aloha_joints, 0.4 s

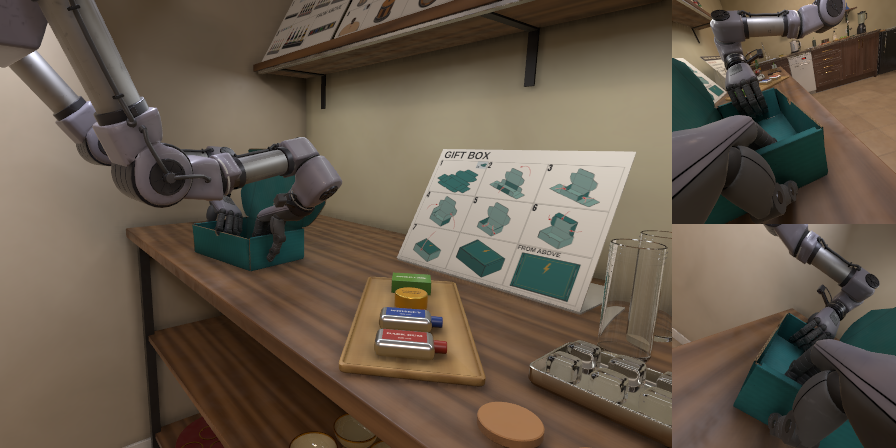R joints 18 -5 81 44 -99 -77, 466 -88 31, -10 19 -98, 4 98 18, 19, tips 15 29 123, 22 62 125, 5 64 125, -12 66 121, -31 63 110. L joints 32 0 56 46 -106 -79, 469 137 21, -37 -12 -92, 2 99 -14, 6, tips 17 -38 121, 21 -58 125, 5 -59 124, -12 -57 120, -31 -61 109. Torso joints 658. Base. Camera -101 -837 266, 72 67 -18, 69 -73 1
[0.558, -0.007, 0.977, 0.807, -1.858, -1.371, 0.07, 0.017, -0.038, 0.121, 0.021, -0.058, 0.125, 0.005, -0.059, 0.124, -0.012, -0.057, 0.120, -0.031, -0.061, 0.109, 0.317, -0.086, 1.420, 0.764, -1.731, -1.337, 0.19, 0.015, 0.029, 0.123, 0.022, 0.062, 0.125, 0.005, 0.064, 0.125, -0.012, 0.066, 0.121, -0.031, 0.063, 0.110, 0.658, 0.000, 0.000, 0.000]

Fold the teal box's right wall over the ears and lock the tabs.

[0.562, -0.004, 0.896, 0.811, -1.842, -1.364, 0.00, 0.018, -0.045, 0.119, 0.021, -0.056, 0.125, 0.005, -0.058, 0.124, -0.014, -0.076, 0.127, -0.031, -0.061, 0.109, 0.294, -0.008, 1.415, 0.959, -1.689, -1.348, 0.00, 0.017, 0.050, 0.117, 0.020, 0.042, 0.119, 0.005, 0.055, 0.122, -0.012, 0.063, 0.121, -0.031, 0.059, 0.108, 0.657, 0.000, 0.000, 0.000]
